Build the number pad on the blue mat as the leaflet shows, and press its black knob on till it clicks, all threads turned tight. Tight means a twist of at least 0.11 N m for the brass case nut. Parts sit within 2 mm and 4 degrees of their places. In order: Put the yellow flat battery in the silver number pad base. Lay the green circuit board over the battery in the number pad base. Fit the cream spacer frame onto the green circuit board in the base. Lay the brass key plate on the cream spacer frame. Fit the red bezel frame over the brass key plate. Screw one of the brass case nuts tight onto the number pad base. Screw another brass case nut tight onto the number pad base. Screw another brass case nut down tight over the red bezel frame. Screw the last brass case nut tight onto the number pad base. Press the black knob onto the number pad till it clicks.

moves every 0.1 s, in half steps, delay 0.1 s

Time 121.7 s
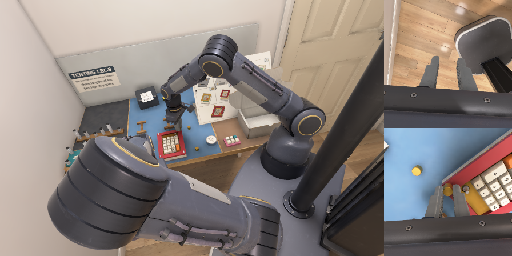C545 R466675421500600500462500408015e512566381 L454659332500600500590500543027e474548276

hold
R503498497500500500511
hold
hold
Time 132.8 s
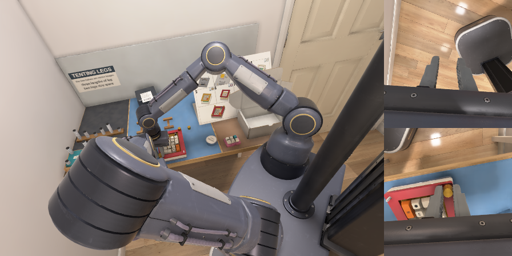C545 R447675381500600499400500503015e512579405 L454659332500600500590500543027e474548276

R501500501501626499500
R501500501500626500500
R501500501500626500500
R501500501500624500500e496488471
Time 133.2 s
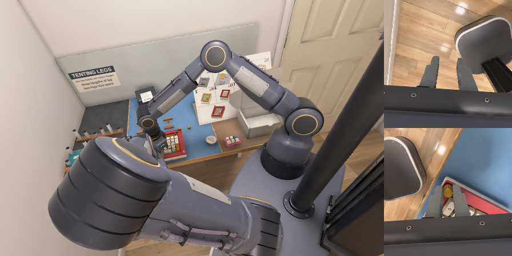C545 R447675381500600500438500579015e511575399 L454658331500600500590500543027e474548276

R501500501500624500500
R503500500500622500500
R503500500500622500500
R503500500500624500500
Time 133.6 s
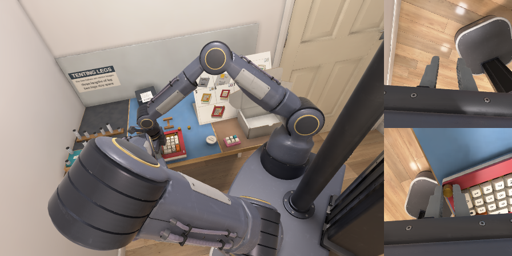C545 R447675381500600500511500599015e511572392 L454658332500600500590500543027e474548276

R503500500500624500500
R503500500500624500500
R503500500500624500500
R503500500500622500500
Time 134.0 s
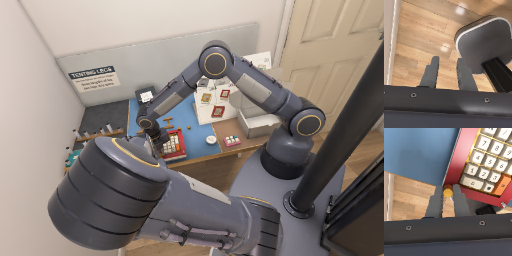C545 R447675381500600500589500545015e510569384 L454659332500600500590500543027e474548276

R503500500500624500500
R503500500500626500500
R503500500501626499500e495504462
R503500500501626499500
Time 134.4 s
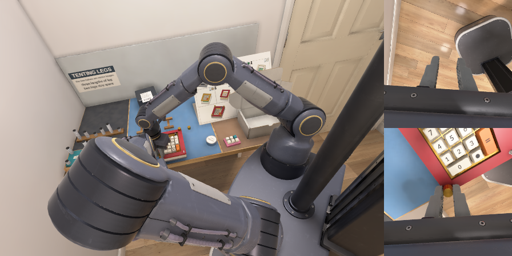C545 R447675381500600500592500461015e509569375 L454659331500600500590500543027e474548276

R503500500500624500500
R503500500500622500500
R503502500500624500500e491516440
R503500500500618500510e489526420
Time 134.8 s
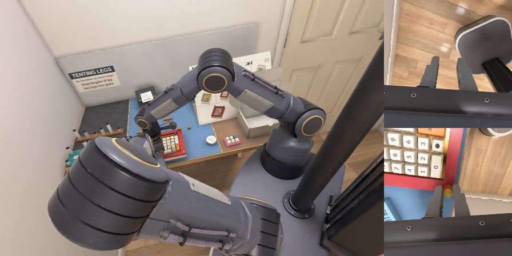C545 R447675381500600500529500404015e508570367 L454658331500600500590500543027e474549276

R503500500500574500509
R503500500503530500500
hold
hold
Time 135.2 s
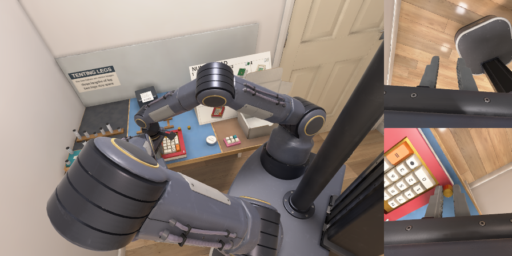C545 R447675381500600500473500404015e507573356 L454659331500600500590500543027e474548276

hold
R503498500500490500500e499506496
R503498500500450500500e497506497
R503498500500406500500
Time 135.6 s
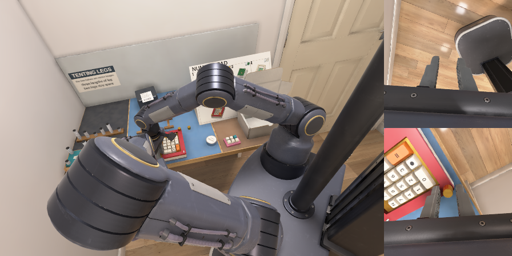C545 R447675381500600500475501403024e507573355 L454659331500600500590500543027e474548276

R501498501500380500500
R503500503500372500500
R501498501499374499500
R503498500499374499500
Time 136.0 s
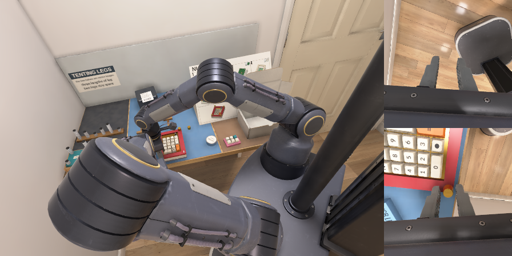C545 R447675381500600501548501412024e508571360 L454658332500600500590500543027e474549276

R503498500499374501500
R503500500499374501500
R501498501500372500500
R501498501500374500500
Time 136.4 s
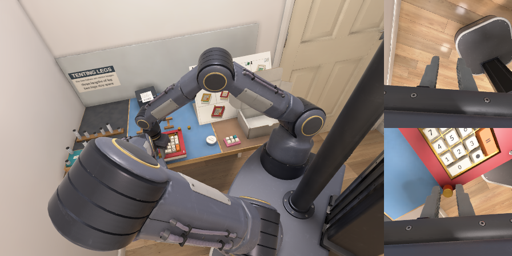C545 R447675381500600500599500483024e509569370 L454659331500600500590500543027e474549276

R503498500500376500500
R503498500500372500500
R503498500500374500500
R503498500500374500500
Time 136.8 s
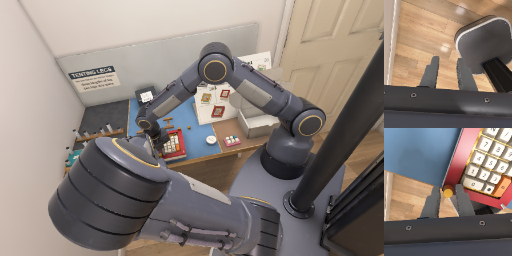C545 R447675381500600500575500566024e510569379 L454659331500600500590500543027e474549276

R503500500500376500500
R503500500500374500500
R503498500500374500500
R501498499500374500500
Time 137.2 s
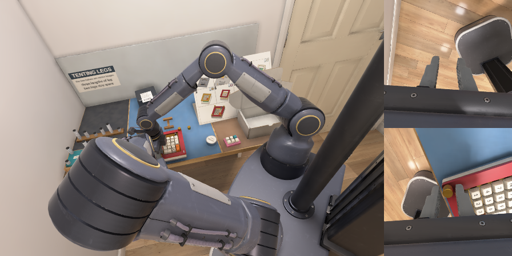C545 R447675381500600500495500600024e510570388 L454659331500600500590500543027e474549276

R501498499500372500500
R503500500500374500500
R504500502500374500500
R503500500500374500500
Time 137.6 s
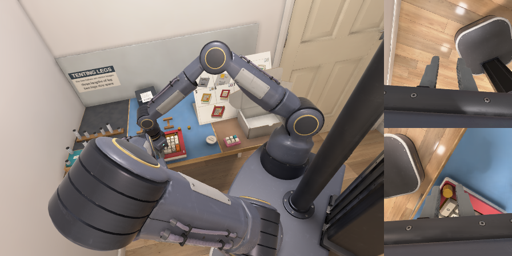C545 R447675381500600500419500559024e511573395 L454659332500600500590500543027e474549276

R503498500500374500500
R503498500500380500484
R503498500500422500500
hold
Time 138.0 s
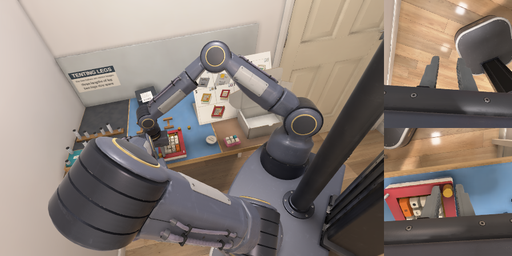C545 R447675381500600500401500486024e512577402 L454659332500600500590500543027e474549276

hold
R503498500500508500500
R501498499500550500500
R501498499500596500500
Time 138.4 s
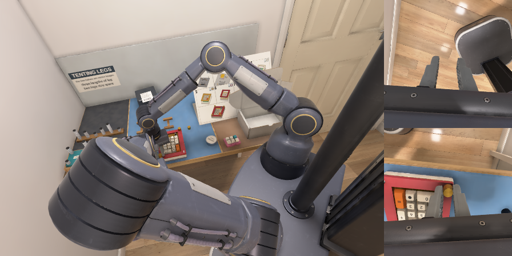C545 R447675381500600500407500464015e512578403 L454658332500600500590500543027e474549276

R501498499500622500500
R501498499500626500500
R501498499500628500500
R501498499500626500500
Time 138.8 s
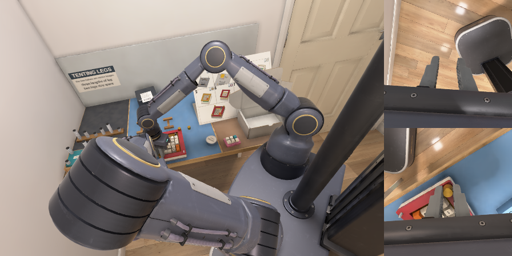C545 R447675381500600499404500528015e511574397 L454658332500600500590500543027e474549276

R501498499500628500500
R501498499500626500500
R500498500500626500500
R500498500500628500500
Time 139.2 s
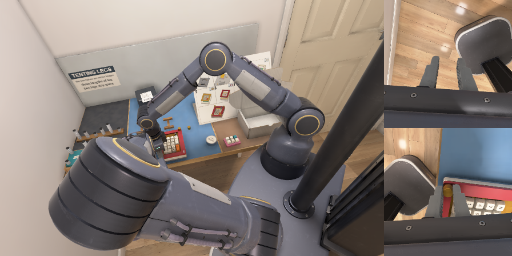C545 R447675381500600500471500596015e511571390 L454658332500600500590500543027e474549276

R500498500500628500500
R500498500500626500500
R501498501501626501500
R501498501503628500500
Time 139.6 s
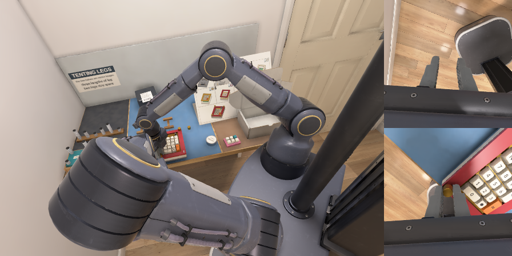C545 R447675381500600499557500583015e510569381 L454658332500600500590500543027e474549276

R501498501501626499500
R501498501500626500500
R501498501501628501500
R501498501501628501500
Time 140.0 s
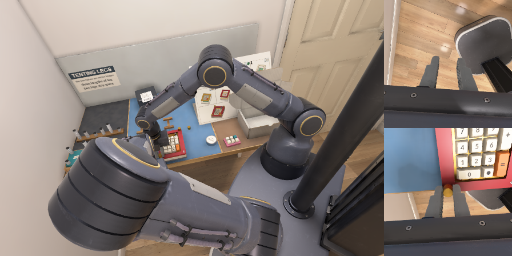C545 R447675381500600500600500507015e509569372 L454659331500600500590500543027e474549276

R501498501501628501500
R501498501500624500500
R503498500500628500500
R503498500500618500500
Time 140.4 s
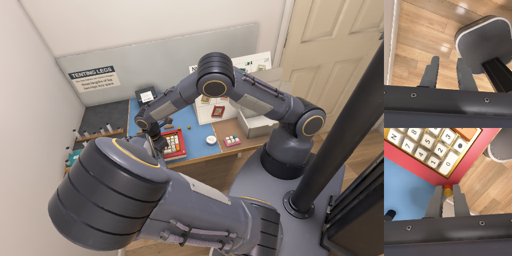C545 R447675381500600500576500435015e508571363 L454659331500600500590500543027e474549276

R503498500501578499500
hold
hold
R503498500501500501500
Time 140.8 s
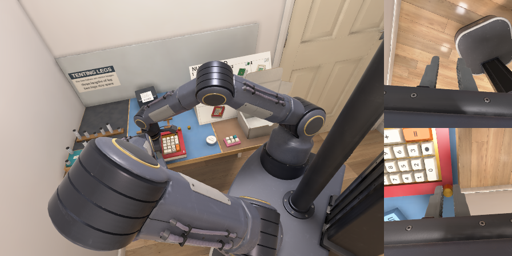C545 R447675381501600500518500402015e507573358 L454659331500600500590500543027e474549276

hold
hold
R503498500500548500500
R503498500500590500510e494520464
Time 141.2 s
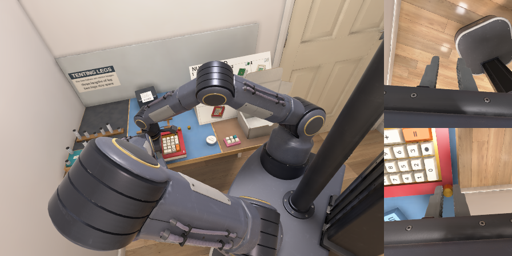C545 R447675381500600500518500402015e507572357 L454659331500600500590500543027e474549276

R503498500500576500509
hold
hold
R503498500500500500500
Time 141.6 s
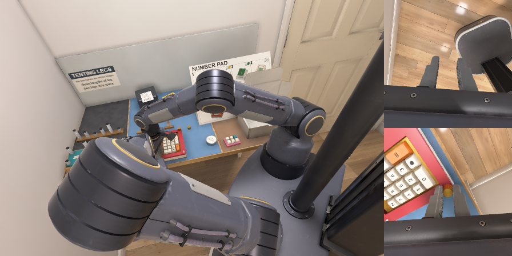C545 R447675381501600500474500404015e507575352 L454659331500600500590500543027e474549276

hold
R504500502500492500500
R504500502500450500500
R501498501500404500500
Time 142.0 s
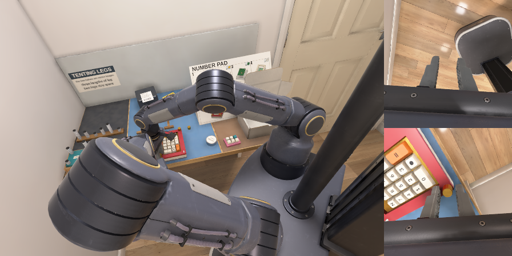C545 R447675381501600500475500403024e507575353 L454659331500600500590500543027e474549276

R501498501499380501500
R503498500499376501500
R504498502500374500500
R503498500500372500500
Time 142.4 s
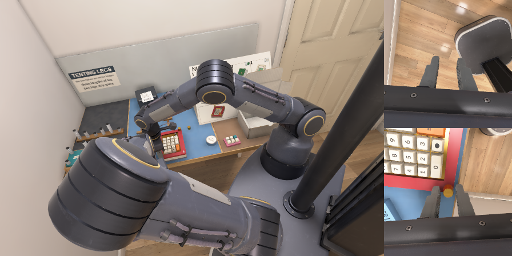C545 R447675381500600500548500412024e508572360 L454659332500600500590500543027e474549276

R500498500500372500500
R503498500500372500500
R503498500500376500500
R503498500499374501500
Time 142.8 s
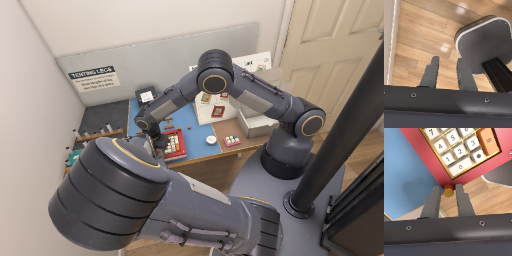C545 R447675381500600501599500483024e509570368 L454659331500600500590500543027e474549276

R503498500499374501500
R503498500500374500500
R503500500500376500500
R503498500500376500500
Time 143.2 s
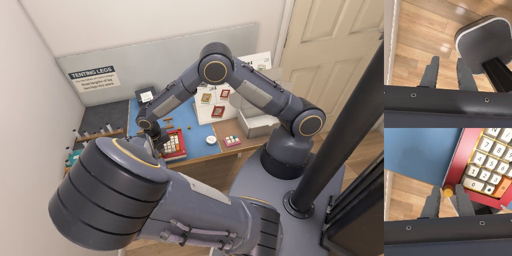C545 R447675381499600500581500558024e510569378 L454659332500600500590500543027e474549276

R503498500500376500500e501506537
R503498500500374500500
R503498500500372500500
R503500500500374500500
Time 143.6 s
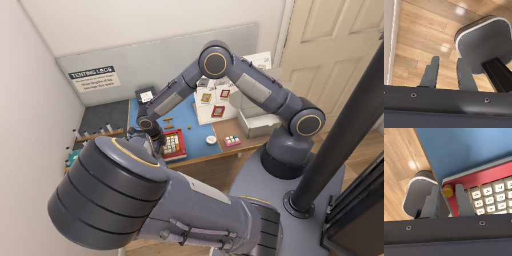C545 R447675381500600500496500600024e510570386 L454658332500600500590500543027e474548276

R503498500500374500500
R503498500500372500500
R503498500500372500500
R503500500500374500500
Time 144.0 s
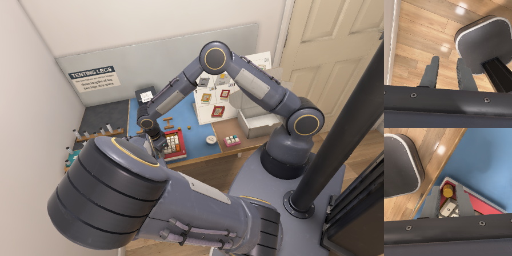C545 R447675381500600500419500559024e511573394 L454659332500600500590500543027e474548276

R503500500500374500500
R501498501500384500484
R501498501500422500500
R503498500
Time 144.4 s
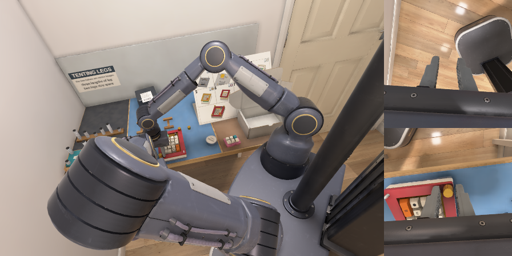C545 R447675381501600500403501476024e511576401 L454659332500600500590500543027e474548276

hold
R501498499499500501500
hold
R503498500500508500500
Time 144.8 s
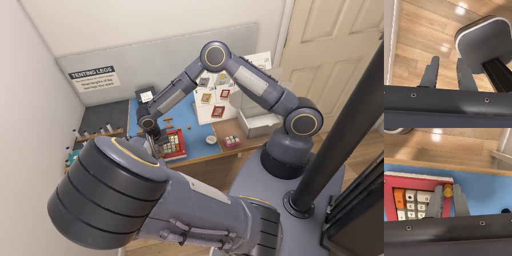C545 R447675381501600500407500463015e511577402 L454659332500600500590500543027e474548276

R503498500500550500500
R501498499500596500500
R501498499500622500500
R501498499500626500500
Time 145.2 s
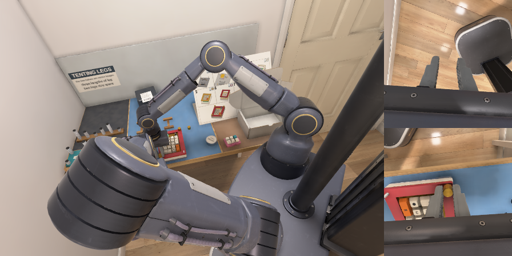C545 R447675381500600499400500495015e511576400 L454658332500600500590500543027e474548276

R501498499500626500500
R501498499500626500500
R501498499500626500500
R501498499501628499500
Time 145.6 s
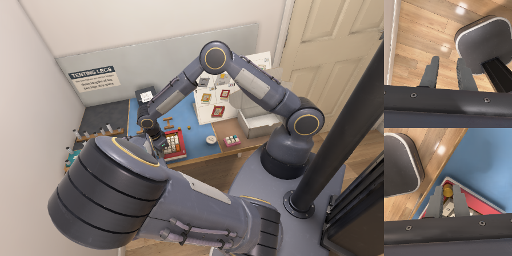C545 R447675381500600499433500574015e511572393 L454658332500600500590500543027e474548276

R500498500500626500500
R500498500500628500500
R500500500501626501500
R501500501501626501500
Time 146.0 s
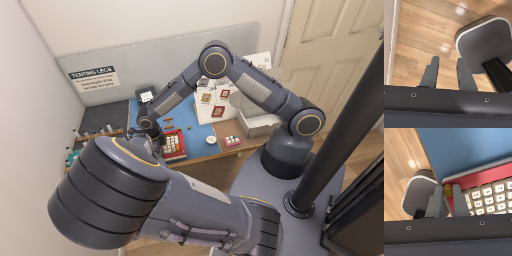C545 R447675381500600499517501599015e510570384 L454658332500600500590500543027e474548276

R501500501501626501500
R501498501500626500500
R501500501500628500500
R501500501500626500500
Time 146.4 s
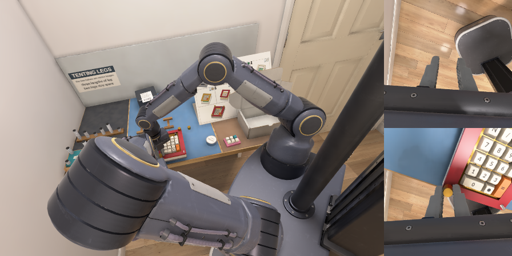C545 R447675381500600500587500550015e509569375 L454659331500600500590500543027e474548276

R501498501500626500500
R501498501501626499500
R501498501501626499500
R501500501503626500500
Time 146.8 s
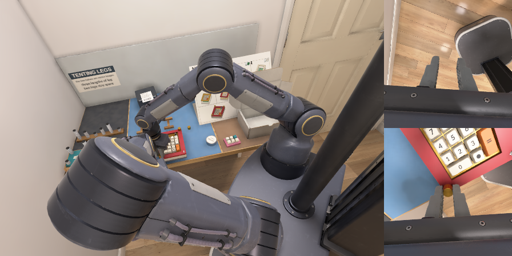C545 R447675381500600500593500463015e508570366 L454659331500600500590500543027e474548276

R503498500501626501500
R503498500501624501500
R503498500500628500500
R503498500500618500510
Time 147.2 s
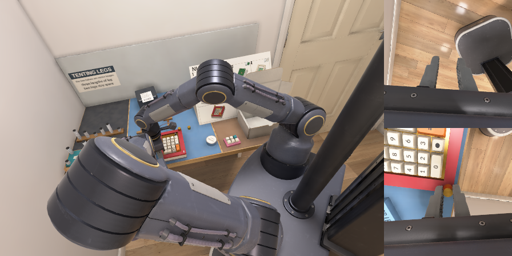C545 R447675381500600500529500404015e507572357 L454659332500600500590500543027e474548276

R503498500500580500500
hold
hold
hold
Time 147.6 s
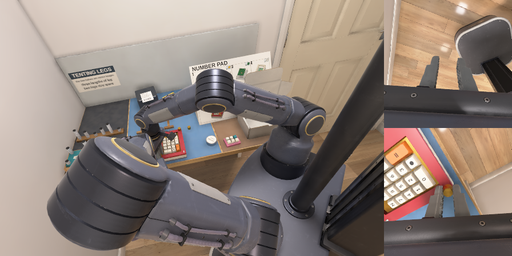C545 R447675381500600500473500404019e507575353 L454659332500600500590500543027e474548276

hold
R504500502500492500500
R504500502500450500500
R503500503500406500500
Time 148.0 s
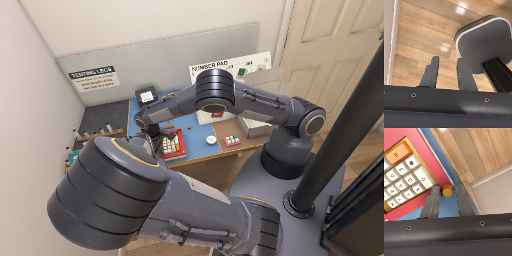C545 R447675381500600500476500403025e507574353 L454659331500600500590500543027e474548276

R501498501500378500500
R501498499501372501500
R501498499500372500500
R503498500500372500500
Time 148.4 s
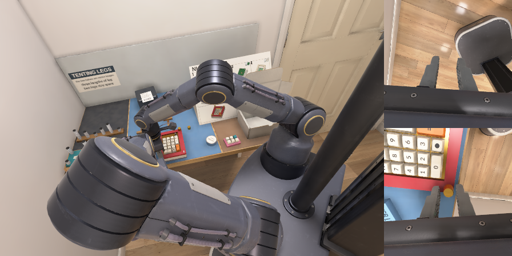C545 R447675381500600500548500412025e508572360 L454659332500600500590500543027e474548276

R501498501500376500500
R504498502500374500500
R503498500500374500500
R503498500499372501500
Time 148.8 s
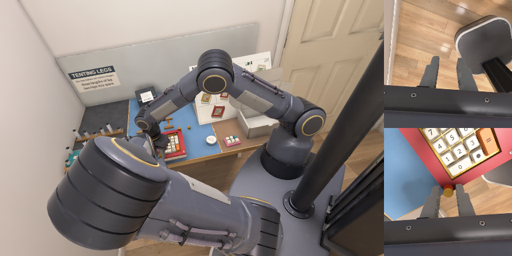C545 R447675381500600501598500482025e508569368 L454659331500600500590500543027e474548276

R503498500499374499500
R503498500500376500500
R503498500500376500500
R503498500500372500500
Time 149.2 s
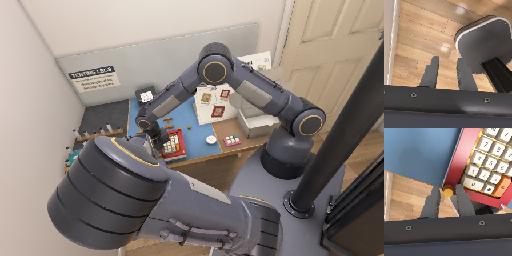C545 R447675381500600500575500566025e509569378 L454659332500600500590500543027e474548276

R503498500500372500500
R503498500500376500500
R503498500500374500500
R503500500500372500500
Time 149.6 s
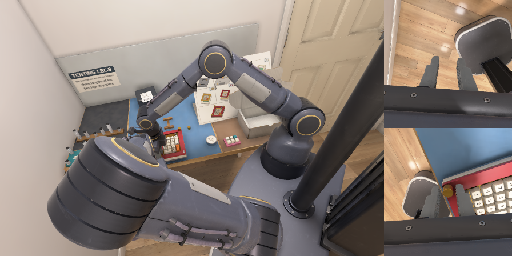C545 R447675381500600500507500600025e510570387 L454659332500600500590500543027e474548276

R503500500500376500500
R503500500500372500500
R503498500500374500500
R503498500500374500500
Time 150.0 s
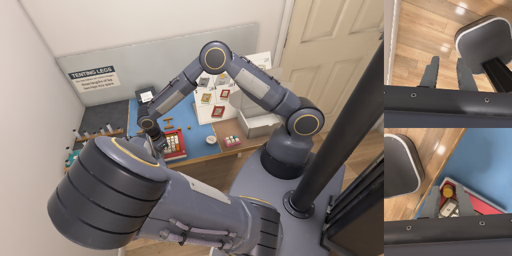C545 R447675381500600500419500559025e511573395 L454659332500600500590500543027e474548276

R503498500500374500500
R503498500500382500500
R501498501500424500500
hold
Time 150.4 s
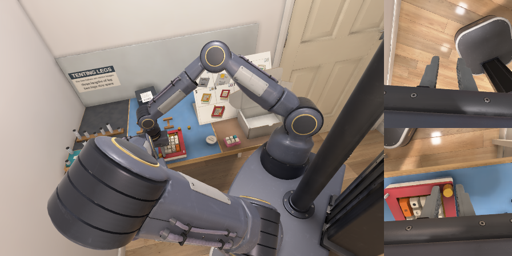C545 R447675381500600500403500475025e511577401 L454659332500600500590500543027e474548276

hold
R504500499500500500500
R504500499500500500483
R503498500
hold
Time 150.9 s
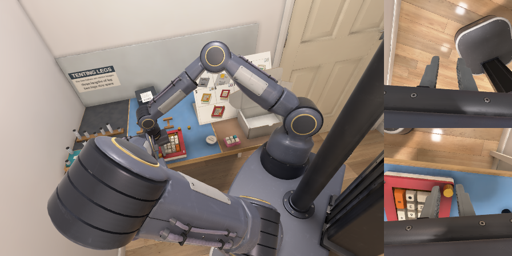C545 R447675381501600500407501463025e511577402 L454659332500600500590500543027e474548276

hold
hold
hold
R501498499500508500500
R501498499500550500500
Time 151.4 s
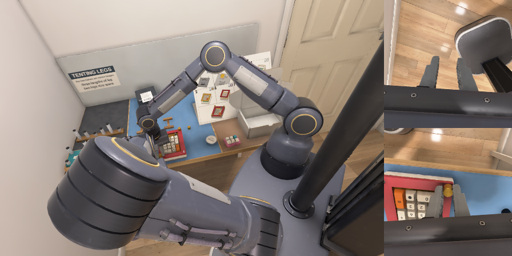C545 R447675381501600500407501463014e511577402 L454659332500600500590500543027e474548276

R501498499500596500500
R501498499500620500500
R501498499500626500500
R501498499501626501500
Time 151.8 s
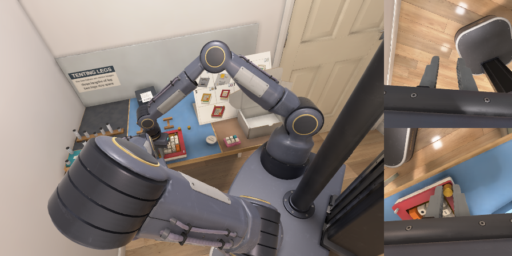C545 R447675381500600499404501527014e511575398 L454658332500600500590500543027e474548276

R501498499501628501500
R501498499500628500500
R500498500500628500500
R500498500500626500500
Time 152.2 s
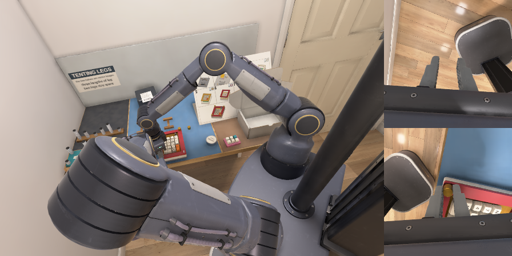C545 R447675381500600500461500592014e511571391 L454659332500600500590500543027e474548276

R500498500500628500500
R500498500501628501500
R501500501501624501500
R501498501501628501500
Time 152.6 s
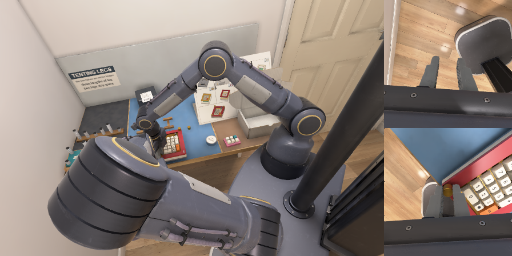C545 R447675381500600500548500588014e510569383 L454658332500600500590500543027e474548276

R501498501500626500500
R501498501500628500500
R501500501500626500500e494506449
R501498501501624501500
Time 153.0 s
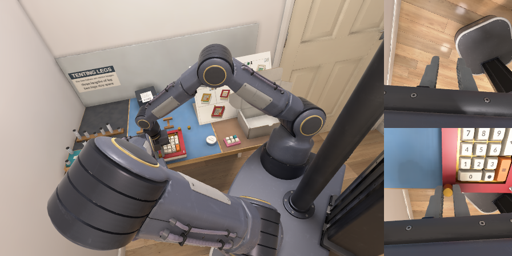C545 R447675381500600500598500518014e509569374 L454659331500600500590500543027e474548276

R501498501503626500500
R501498501501626499500
R501498501500626500500
R501498501501624501500
